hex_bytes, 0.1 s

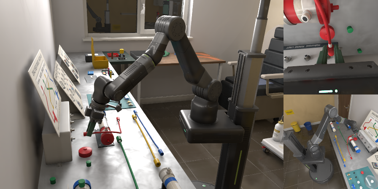R -216 545 950, -33 94 -9, 28 0 -96, 17. Base. Camera 663, 1 36 93, 100 -3 0

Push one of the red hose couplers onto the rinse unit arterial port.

7DB7C5868800800800FEF800800800
